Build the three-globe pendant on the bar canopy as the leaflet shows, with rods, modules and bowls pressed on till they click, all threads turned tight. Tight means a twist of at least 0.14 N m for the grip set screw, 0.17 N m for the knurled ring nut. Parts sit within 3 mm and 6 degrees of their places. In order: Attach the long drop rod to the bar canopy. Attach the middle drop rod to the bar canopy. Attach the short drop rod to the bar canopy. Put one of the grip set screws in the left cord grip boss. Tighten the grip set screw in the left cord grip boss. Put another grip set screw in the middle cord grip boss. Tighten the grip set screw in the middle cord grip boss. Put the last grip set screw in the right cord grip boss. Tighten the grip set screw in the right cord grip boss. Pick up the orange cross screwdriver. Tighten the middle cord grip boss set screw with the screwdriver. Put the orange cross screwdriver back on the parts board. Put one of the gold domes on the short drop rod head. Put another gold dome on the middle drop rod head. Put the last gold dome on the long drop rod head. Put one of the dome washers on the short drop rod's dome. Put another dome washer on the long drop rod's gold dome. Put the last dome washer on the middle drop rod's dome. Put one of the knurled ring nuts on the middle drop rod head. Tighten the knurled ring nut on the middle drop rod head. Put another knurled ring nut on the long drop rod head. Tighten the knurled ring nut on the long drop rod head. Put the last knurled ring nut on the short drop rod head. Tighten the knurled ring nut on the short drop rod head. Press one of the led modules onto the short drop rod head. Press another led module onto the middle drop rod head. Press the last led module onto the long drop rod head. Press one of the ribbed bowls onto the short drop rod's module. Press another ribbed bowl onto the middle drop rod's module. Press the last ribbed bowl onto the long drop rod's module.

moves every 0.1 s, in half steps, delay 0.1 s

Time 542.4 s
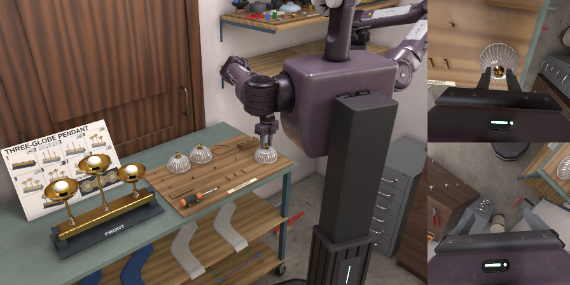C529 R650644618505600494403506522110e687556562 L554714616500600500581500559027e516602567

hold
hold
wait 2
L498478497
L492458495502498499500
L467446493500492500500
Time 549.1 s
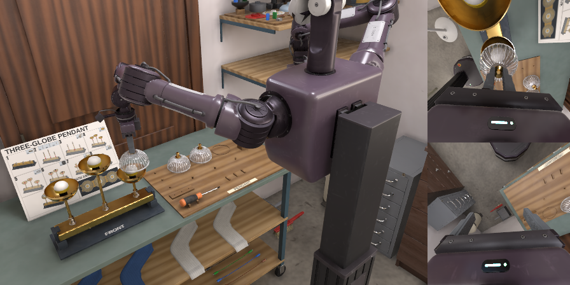C529 R588644607507600496401506487110e643555567 L418663531500600500473500596016e450576466

hold
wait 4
L489506490
L480514484
L484516487
L492516491
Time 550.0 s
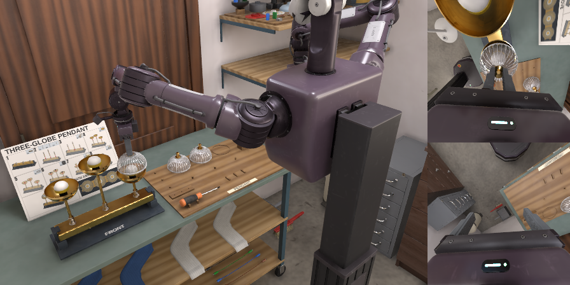C529 R588644607506600497401506487110e643555567 L415666529500600500473500596016e450578465

L497516495
L501514497
hold
hold
hold
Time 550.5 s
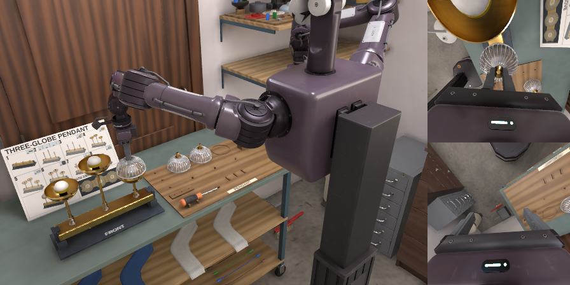C529 R588644607507600496401506487110e643555567 L414669529500600500473500596016e449579466

L502506496
L502514496
L502518496
L502524496
L501526497
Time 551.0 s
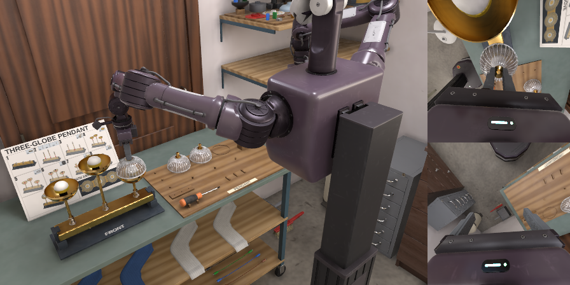C529 R589644606506600497401506487110e643555567 L414669529499600500473499596016e449580466

hold
L501524494
hold
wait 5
L501508494
L501496494
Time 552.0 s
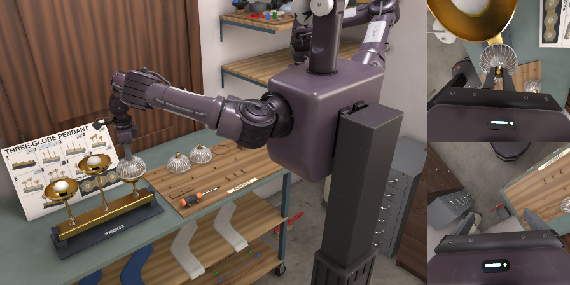C529 R589644607506600496401506487110e643555567 L414669529499600500472499596016e449580466

L502492496
hold
hold
L502492496
hold
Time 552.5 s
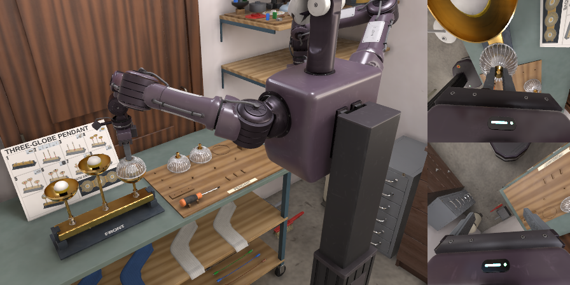C529 R588644607507600496401506487110e644555567 L414669529500600500472500596016e449580465

hold
L502496496
L502498496
L502500496
hold
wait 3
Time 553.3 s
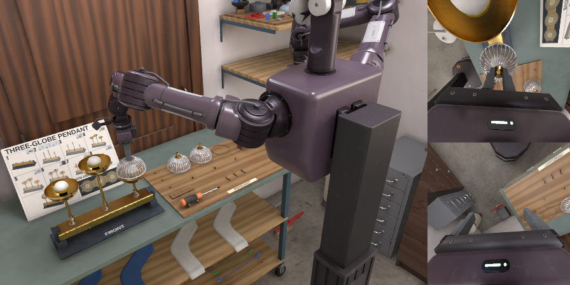C529 R588644607506600496401506487110e643555567 L414669529500600500473500596016e449580465

L502500496500500500516
hold
hold
hold
hold
hold
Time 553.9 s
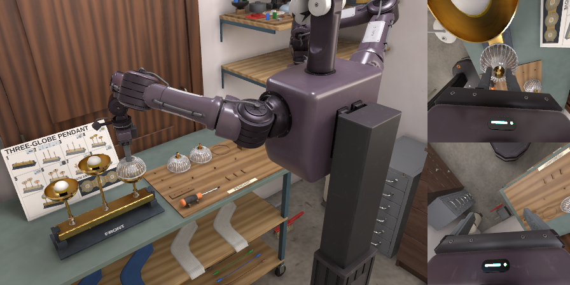C529 R588644607506600496401506487110e643555567 L414669529500600500472500596032e449580465

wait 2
L502478496
L503456498500500500504
L512442507500504500500
L524442518500508500500
L545480535500514500500e514484536
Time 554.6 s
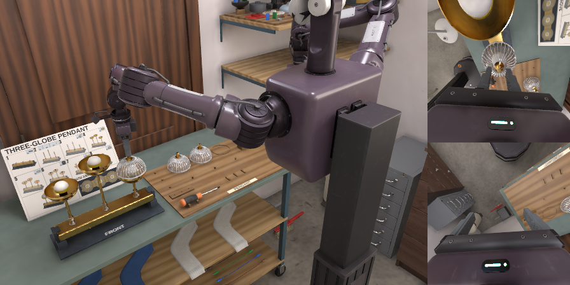C529 R588644607507600497401506487110e643555567 L415661530500600500474500596032e450576465

L562524551498522501500
L565554556498524501500
L558566553500522500500
L553572544502520499500
L550574539502518499500
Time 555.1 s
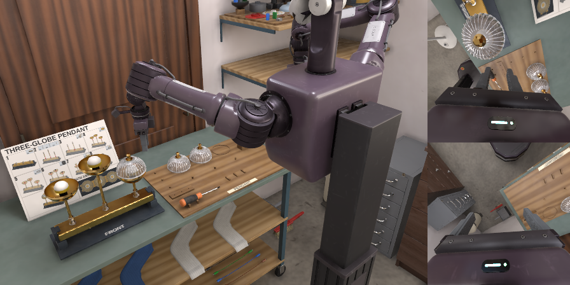C529 R588644607506600496401506487110e643555567 L431670545500600499494501600036e453580477

L545580533502514499500
L536582526501512502500
L523570516501508502500
L510550508502504499500e505542518
L503524501502502499500
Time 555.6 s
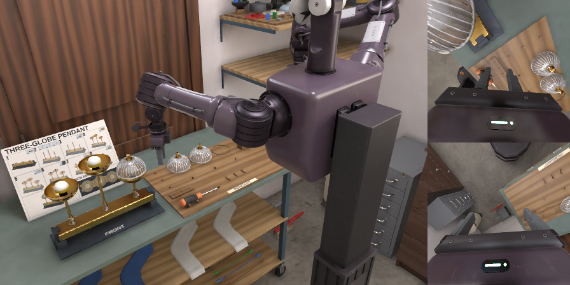C529 R588644607506600496401506487110e644555567 L440690553500600500505500600036e456589486

L499506496
hold
hold
B501500499
B505499491
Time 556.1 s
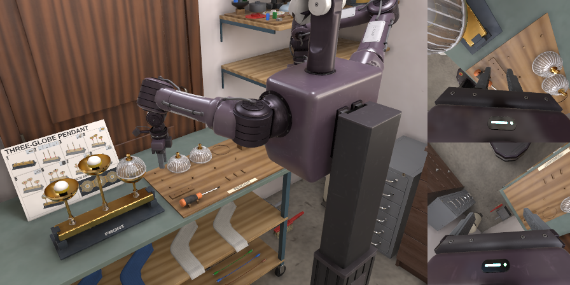C529 R588644607506600497401506487110e644555567 L441693553500600500506500600036e456592486

B512496476
B521493459
B528490447
B532489438
B533488436
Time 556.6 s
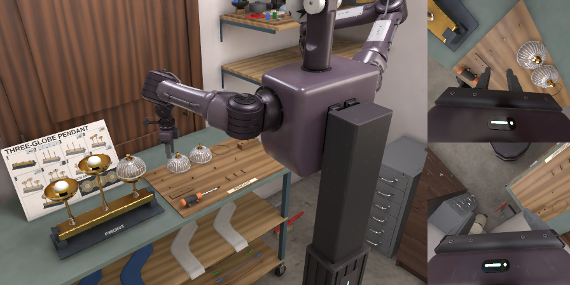C529 R601644612506600496400506498110e651555567 L448693576500600501518499598036e456592509

B532488438
B528490445
B522493457
B514495473
B505498489
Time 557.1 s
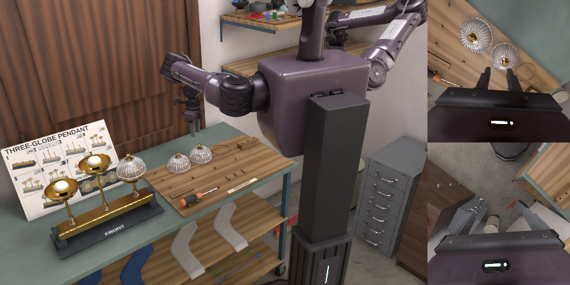C529 R630645621505600494402506520110e669555564 L473693619500600500539500592036e464592550

hold
hold
hold
hold
hold
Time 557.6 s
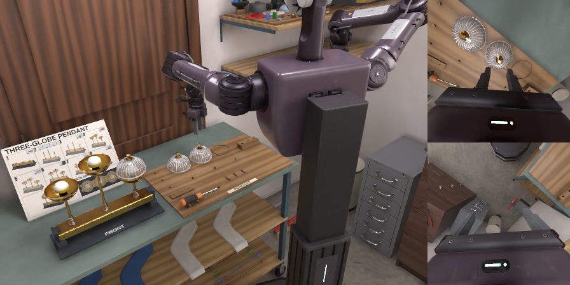C529 R631644620505600495403506522110e669555564 L474693621500600500540499591036e465592554

hold
hold
hold
hold
L499520496
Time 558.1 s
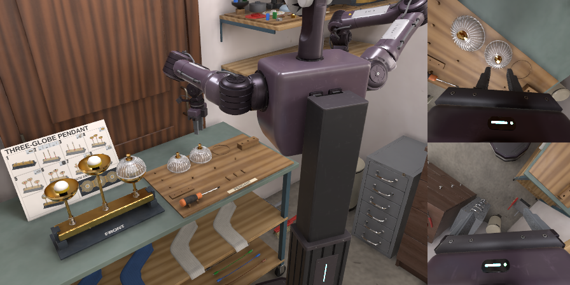C529 R632644621505600494403506522110e670555564 L475693622500600500541500591036e465592554

L499540496
L499540496500502500500
L498528497
L499514496
L499504496
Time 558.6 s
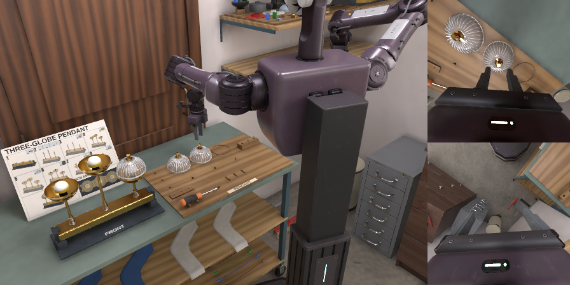C529 R632644621505600494403506522110e669555564 L474701622500600500541500591036e466597555

hold
hold
hold
hold
hold
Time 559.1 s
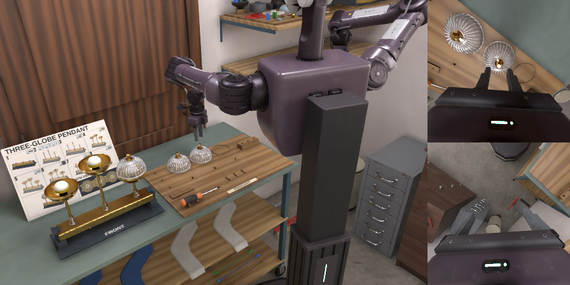C529 R632644621505600494403506522110e669555564 L474702621500600500541500591036e466597555

L501516497500500500497
L501534497
L501544497
L499544498
L501534497
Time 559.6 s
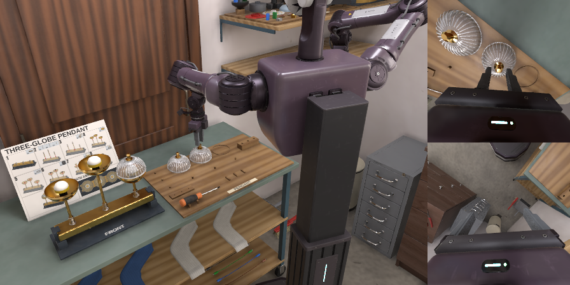C529 R632644621505600494403506522110e669555564 L475710622500600500541500591033e468601556

L499522496
L498510497
hold
L501498497
L501498497500500500467
hold
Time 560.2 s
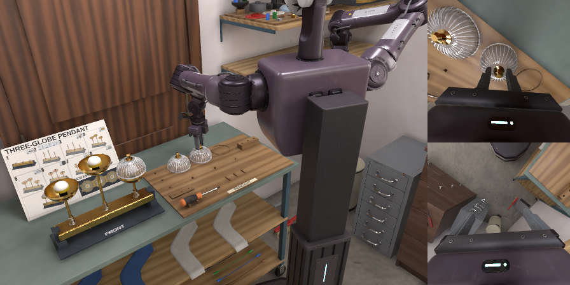C529 R632644621505600494403506522110e670555564 L474714622500600500541500591033e470605557

hold
hold
hold
hold
hold
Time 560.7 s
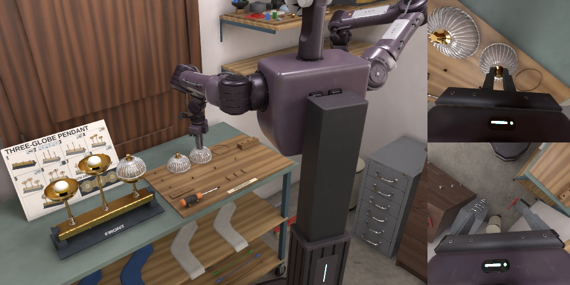C529 R632644621505600494403506522110e669555564 L475714622500600500541500591017e470605557

hold
L499476496
L499450496
L498424497
L497406495500498500500
L496396493e487438487
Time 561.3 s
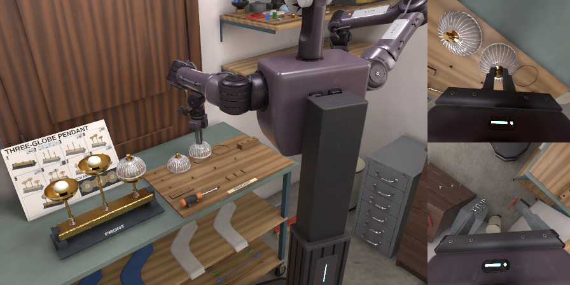C529 R632644621505600494403506522110e670555564 L474702622500600500541500591017e465596554

L496394491
L496394493
L496396493
L495396492
L495396492
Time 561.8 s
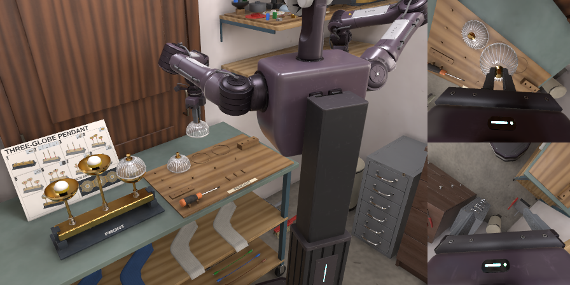C529 R632644621505600494403506522110e669555564 L473676621500600501540500591017e462583550

L495396492500498500500e519436492
L495396492e529426493
L496396491e532434494
L496402491e537438495
L496420493e535452499
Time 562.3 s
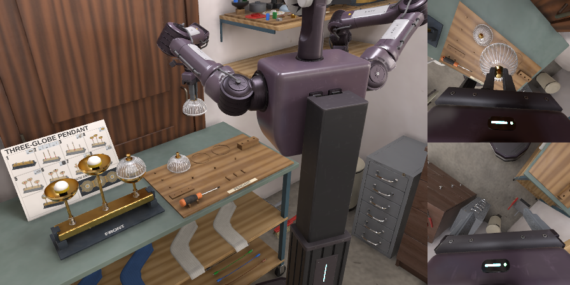C529 R632644621505600494403506522110e669555564 L472647619500600500540500592017e466565544

L497444495500498500500e530468502
L497472495
hold
L498500497
hold
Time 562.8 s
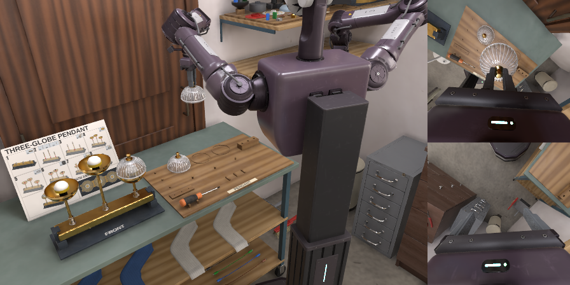C529 R632644621505600494403506522110e669555564 L471634618500600500539500592017e471557542

hold
hold
B499502502
B497510510
B495520520
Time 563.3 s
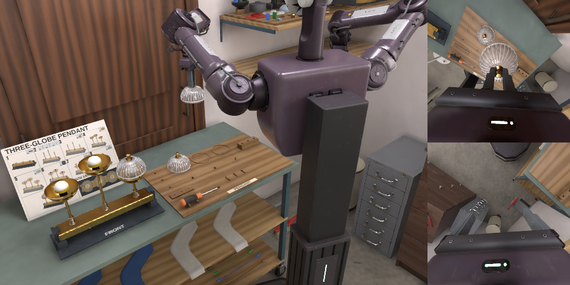C529 R630645621504600494402505521110e667555564 L470634617499600500538500593017e468557540

B492530530
B488540540
B485548548
B484553553
B482556557
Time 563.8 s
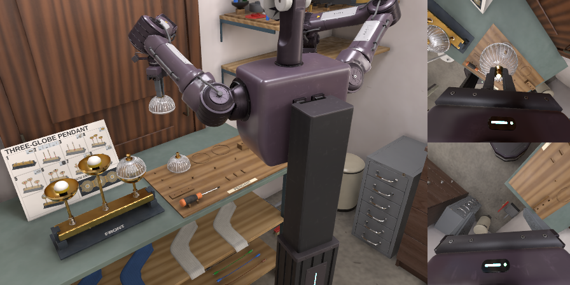C529 R593644616506600495400506507110e643555566 L434634589500600500524500597017e448557517

B481558560
B481559560
B482557558
B483554555
B484549550
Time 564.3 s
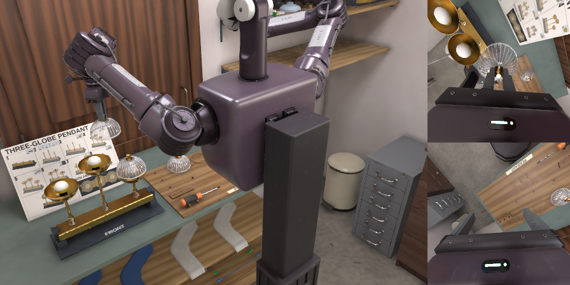C529 R538644597507600497401506485110e599555560 L390634536500600500502500600017e420556469

B487542543
B490534535
B493525525
B496514514
hold
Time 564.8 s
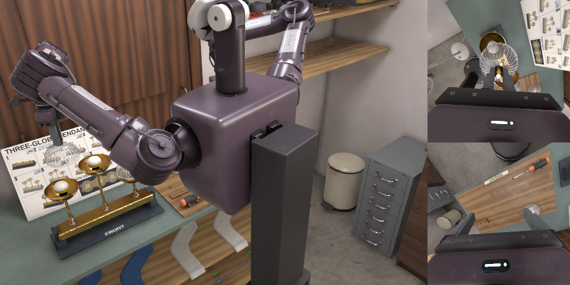C529 R506644579507600498405506471110e568555550 L368634497500600501488499599017e406557432

hold
hold
hold
hold
hold
